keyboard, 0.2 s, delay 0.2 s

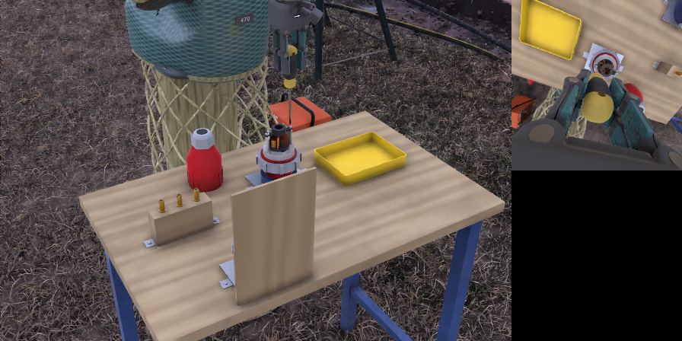R 67 588 1368, 1 100 0, -84 1 -54, 31. Base. Camera 913, -1 54 84, 100 2 0

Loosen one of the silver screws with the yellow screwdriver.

> i1 e24 x9
